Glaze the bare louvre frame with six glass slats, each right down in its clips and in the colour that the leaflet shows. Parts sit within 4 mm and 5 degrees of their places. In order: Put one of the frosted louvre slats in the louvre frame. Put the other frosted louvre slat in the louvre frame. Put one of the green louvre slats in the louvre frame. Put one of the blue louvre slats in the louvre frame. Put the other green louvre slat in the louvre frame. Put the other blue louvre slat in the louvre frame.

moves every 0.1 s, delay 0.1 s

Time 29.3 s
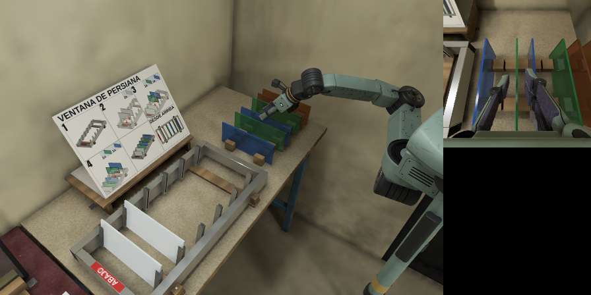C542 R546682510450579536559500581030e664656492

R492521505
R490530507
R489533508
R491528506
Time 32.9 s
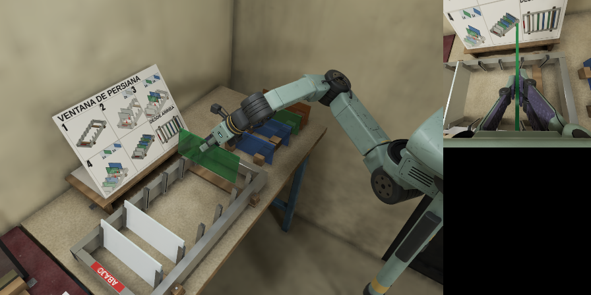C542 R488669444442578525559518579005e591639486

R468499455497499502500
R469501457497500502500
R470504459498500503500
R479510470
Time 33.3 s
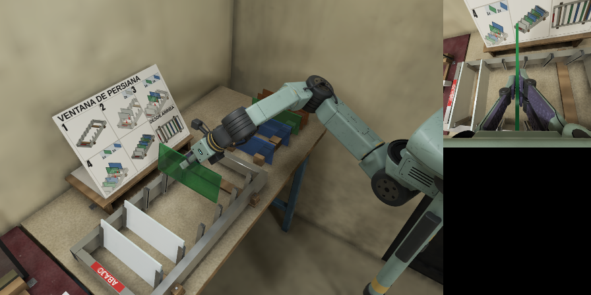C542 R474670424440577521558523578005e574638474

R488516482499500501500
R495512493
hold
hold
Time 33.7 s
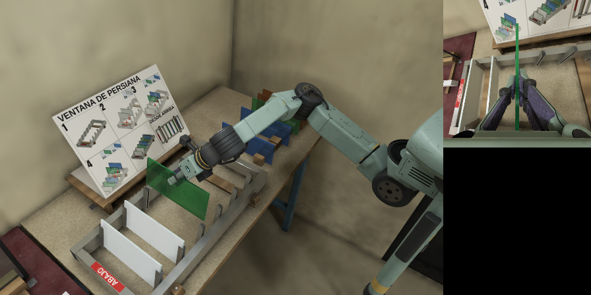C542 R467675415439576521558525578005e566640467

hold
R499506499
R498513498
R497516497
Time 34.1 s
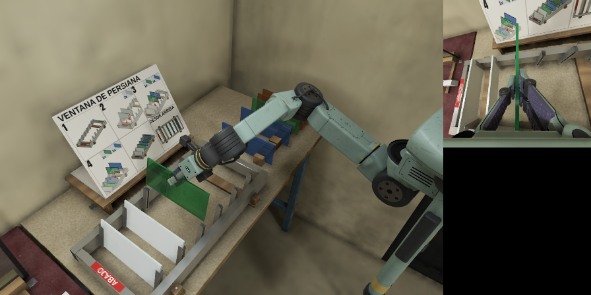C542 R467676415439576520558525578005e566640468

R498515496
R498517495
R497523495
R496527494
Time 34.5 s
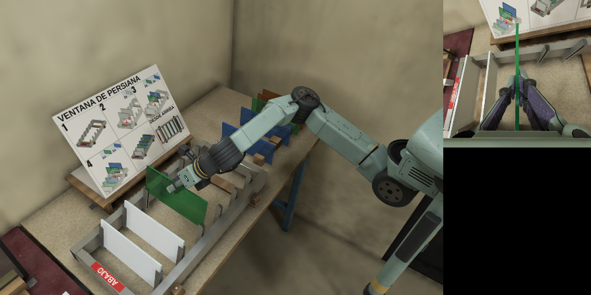C542 R466683413439576521558525578005e564644467

R496528494
R497524494
R497518495499499500500
R498512497
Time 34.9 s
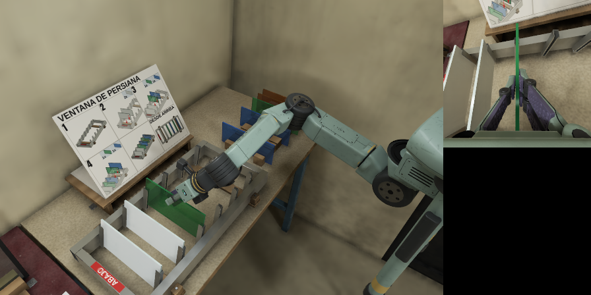C542 R464695411439576521558525578005e562649466

R499509498
R500504499
hold
hold
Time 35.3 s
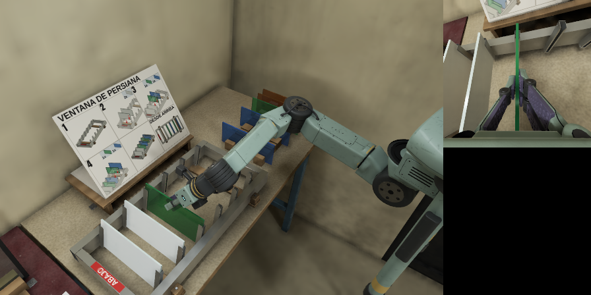C542 R464699410439576520557526578005e561651466

R500501500500500500524
R500500500
hold
hold
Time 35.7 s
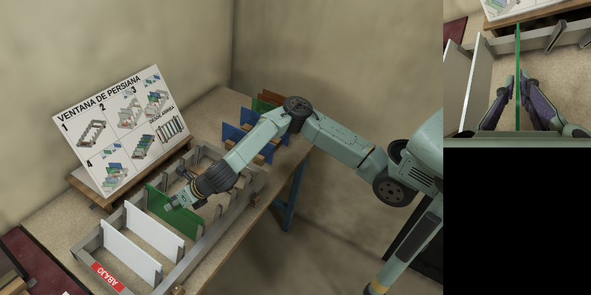C542 R464699410439576519557526578015e561651466

hold
hold
hold
hold
R502486503
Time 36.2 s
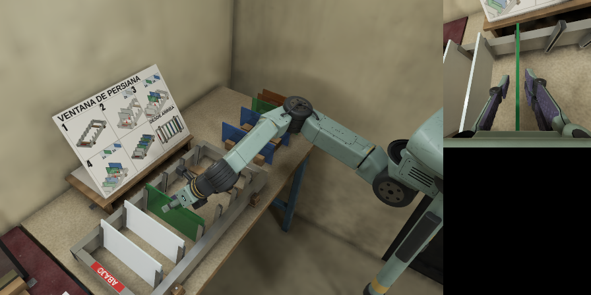C542 R464699410439576519557526578030e561651466

R505471507
R510460512
R515459518501500499500
R523470528502500498500
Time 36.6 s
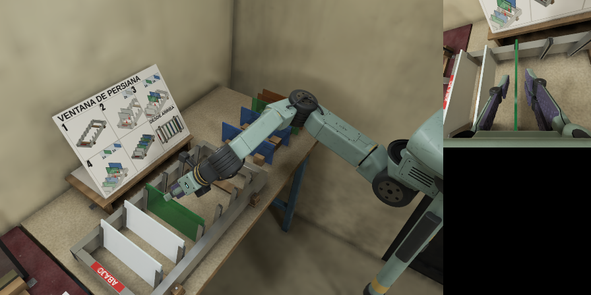C542 R467686414438576520557526578030e564646468

R530486536503500498500
R533497541503500498500
R535501543503500497500
R535502541503501497500
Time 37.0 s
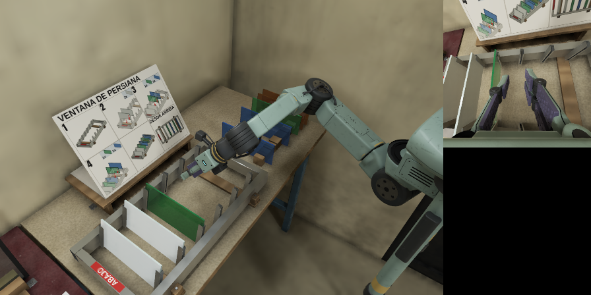C542 R480680430440577522557521579030e577642478

R535502541503501497500
R536502542503500496500
R535502542503500496500
R534502542503500497500
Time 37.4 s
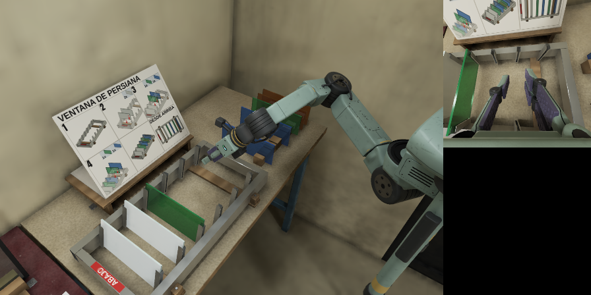C542 R495681447444578526558515580030e595642489

R534502541503500497500
R535502542503500497500
R535502541503500497500
R536502542504500497500
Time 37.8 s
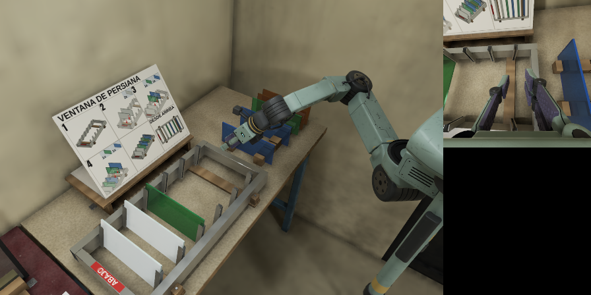C542 R510681465446579530558510581030e615644495

R535501541504500497500
R534501541503501497500
R533501540503501497500
R528501533502500497500
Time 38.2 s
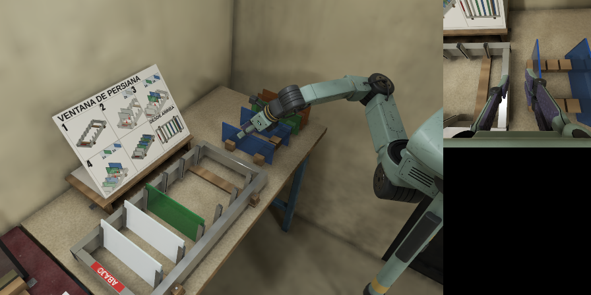C542 R525682483449579534559503581030e636647497

R521501524502500498500
R511501513
hold
hold
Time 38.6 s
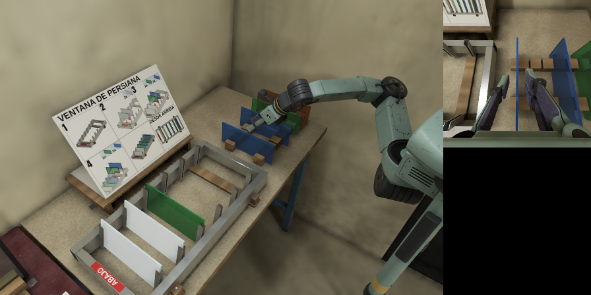C542 R533682491451580535559500581030e648649496

hold
R496510503
R492522506
R489530507
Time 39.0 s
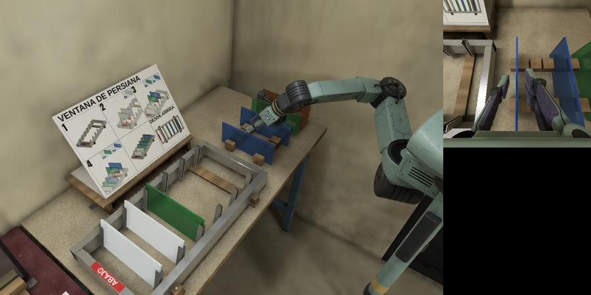C542 R532685492451580536559500581030e647650496

R489532507
R491529506500500500500
R493522506500500500470
R496513504
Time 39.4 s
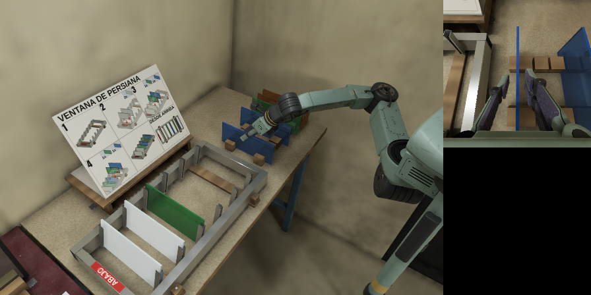C542 R527698495451580535559500581030e644656498

R498505501
hold
R500500500
hold
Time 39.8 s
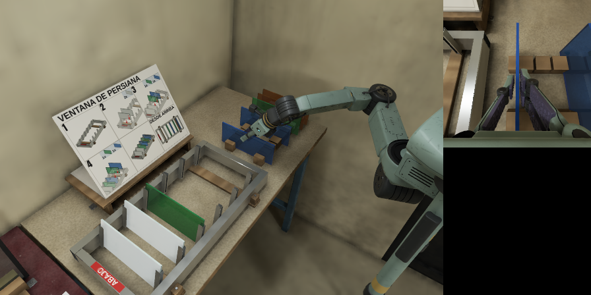C542 R526700496451580535559500581006e643658498

hold
hold
hold
R500488500
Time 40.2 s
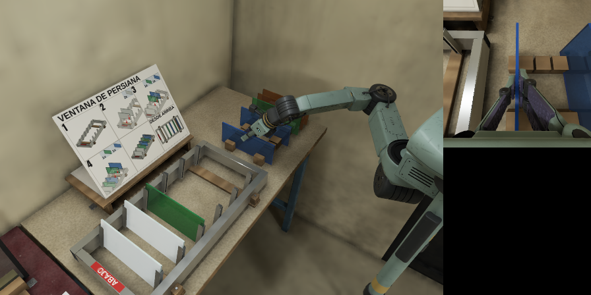C542 R526700496451580535559500581005e643658498

R500474500
R500460500
R499451499
R496448495
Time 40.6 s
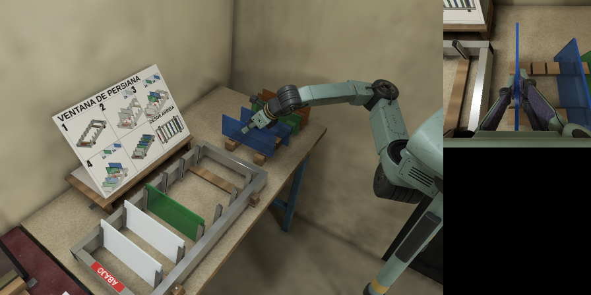C542 R527688496452580535559500581005e643653498

R491450488499500501500
R482465475498500502500
R473480463497500503500
R469493458496500503500
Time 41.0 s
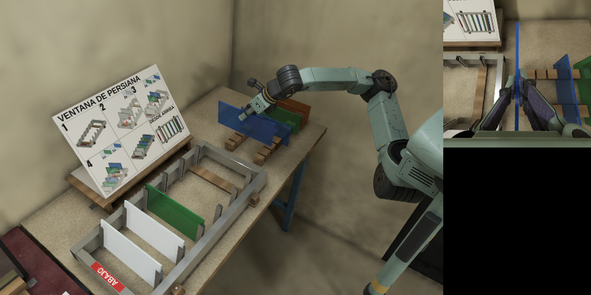C542 R521670488450580533559503581005e636643496

R467497455495500504500
R468499455495500504500
R468499455496500504500e459497494
R468499455496500504500
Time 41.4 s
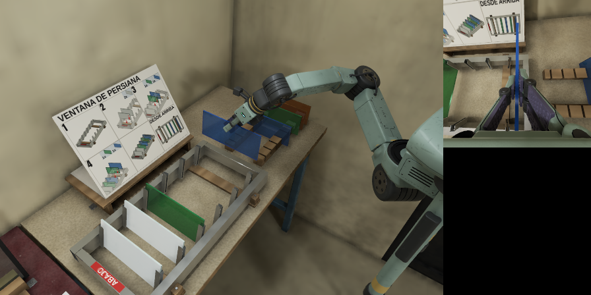C542 R507669469446580528559511580005e620638494

R468500455495499504500
R467499454495499504500
R468499456496500504500
R468501456496500504500
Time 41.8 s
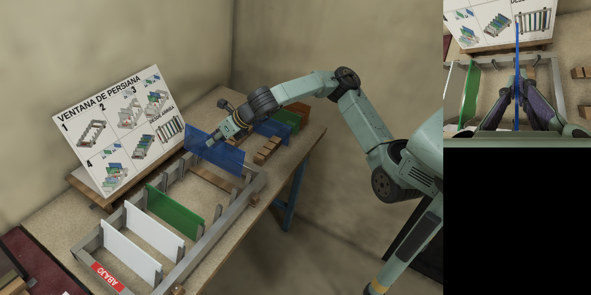C542 R493669450442578523558520579005e602637490

R470504457496499504500
R478511469497499502500
R487516482498500501500
R495512492
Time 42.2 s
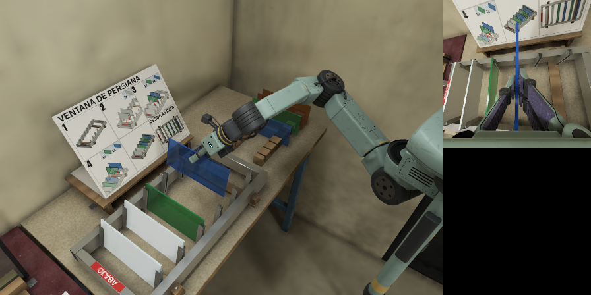C542 R481673434440577519557525578005e586637482

R499504497
hold
hold
R499506499
R498513498
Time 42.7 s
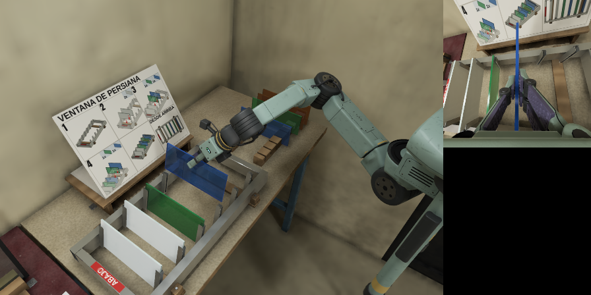C542 R480675433439577519557526578005e584638482

R498516497
R499515497
R498517496
R497522495
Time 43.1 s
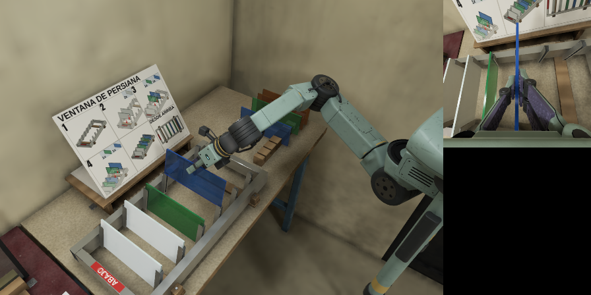C542 R480681432439577519557526578005e583641482

R496528493
R496529493
R496523495
R497518496
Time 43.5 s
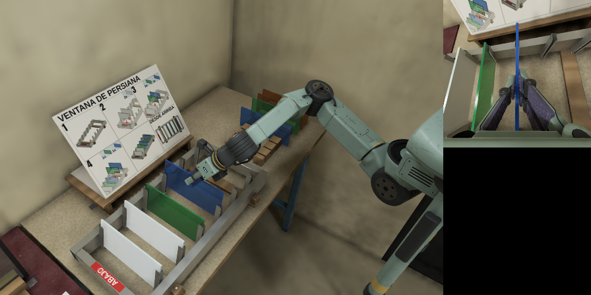C542 R478692429439577519557526578005e579646481

R499512497
R499508498
R500504499
hold
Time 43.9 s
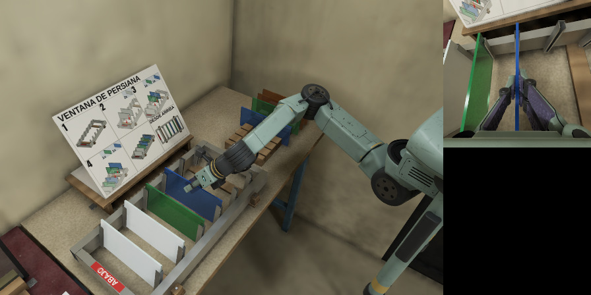C542 R477699428439577519557526578005e577649481

hold
hold
R500501500500500500524
R500500500
hold
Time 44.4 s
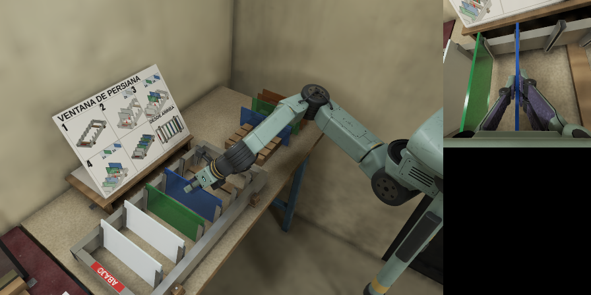C542 R477699428439577519557526578008e577649481

hold
hold
hold
hold
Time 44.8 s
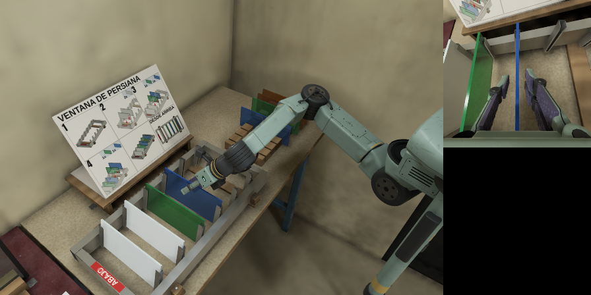C542 R477699428439577519557526578030e577649481

hold
R502486503
R505471507
R510460512
R514458518
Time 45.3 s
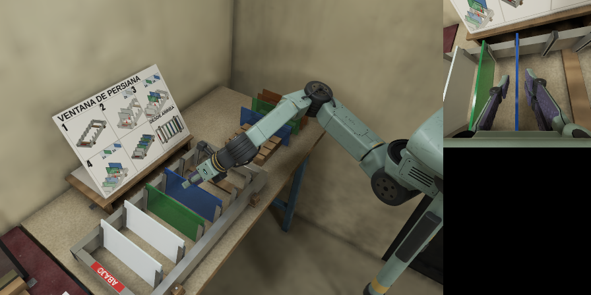C542 R478691430439577519557526578030e579646481

R522471528501500499500
R529487537502500498500
R533497542503500498500
R534500543503500498500
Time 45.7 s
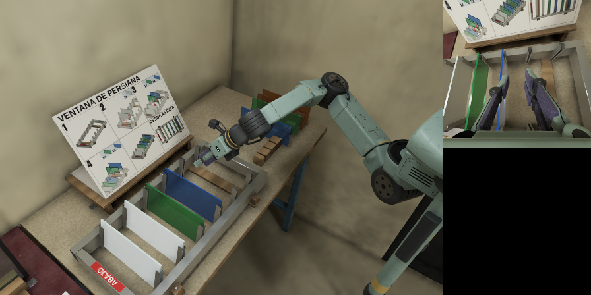C542 R489680443440577520557524578030e592641487

R535502543503500498500
R534502542502500498500
R534502542502500498500
R534501542503500498500
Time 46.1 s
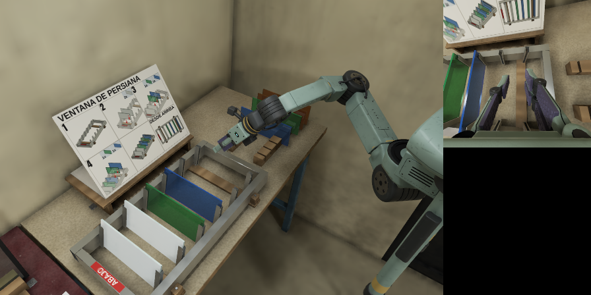C542 R503680461442578523558520579030e612643495

R535502543503500497500
R535502543502500497500
R534501543502500498500
R534501543503501498500
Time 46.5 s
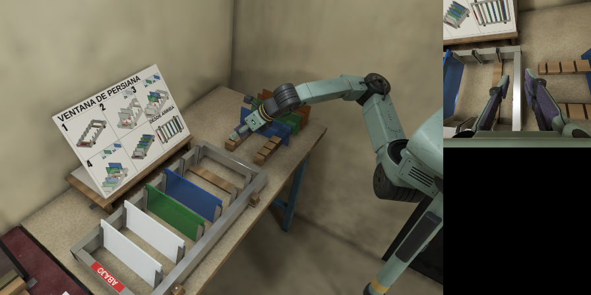C542 R519681479444579525558515580030e633647497

R534501542503501498500
R535501542503500498500
R535501542502500498500
R534501542502501498500
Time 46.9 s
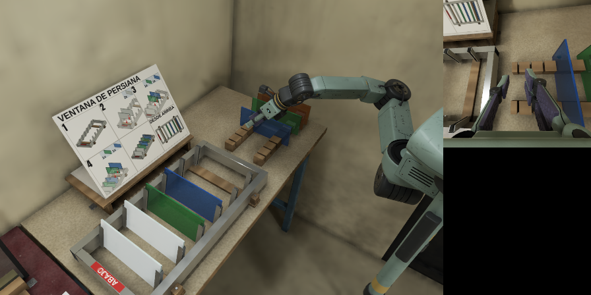C542 R534681498446579529558510581030e652651496

R534501542503501497500
R534501542503500497500
R535501544503500498500
R534501543502500498500
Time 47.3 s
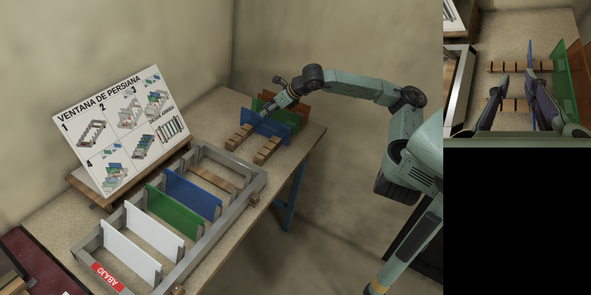C542 R548681516448580532559506581030e665655492

R534501541502500498500
R533501540503501498500
R527501533
R520500524502500499500
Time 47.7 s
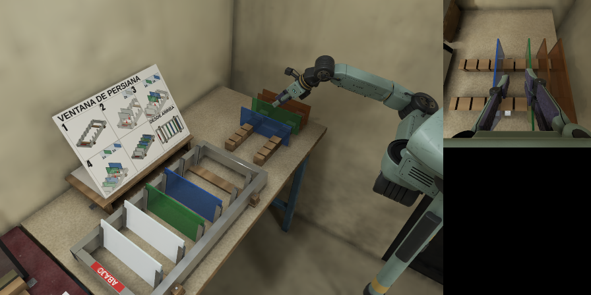C542 R563682533450580535559502581030e675659487

R511500513
hold
hold
hold
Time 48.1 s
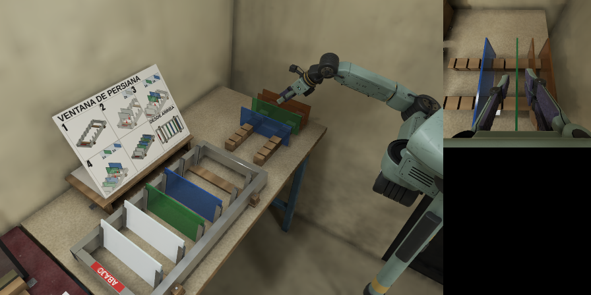C542 R567682538451579535559500581030e677661486

R500500500
R499502501
R496511503
R492521505
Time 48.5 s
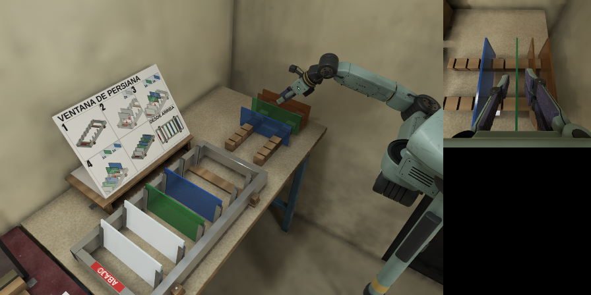C542 R566683538451579536559500581030e677661486

R490529507
R489532507
R491528506
R493522505500500500470
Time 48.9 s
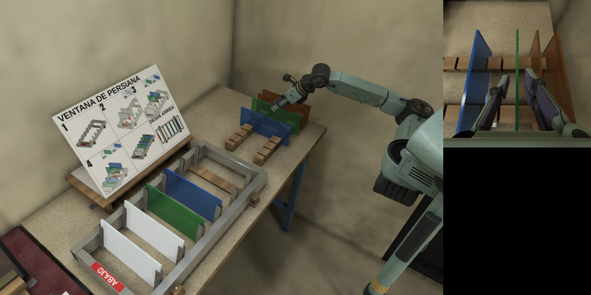C542 R562695541451580535559500581030e675666488

R495514503
R498506502
hold
hold
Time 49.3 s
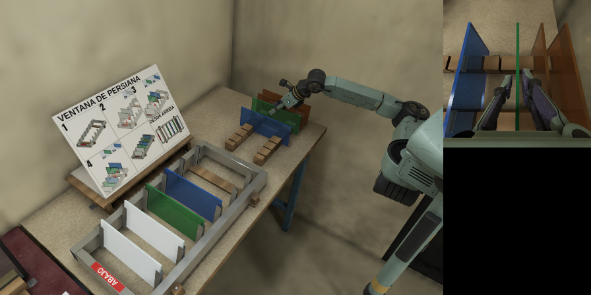C542 R560700542451580535559500581015e673669489

hold
hold
hold
hold
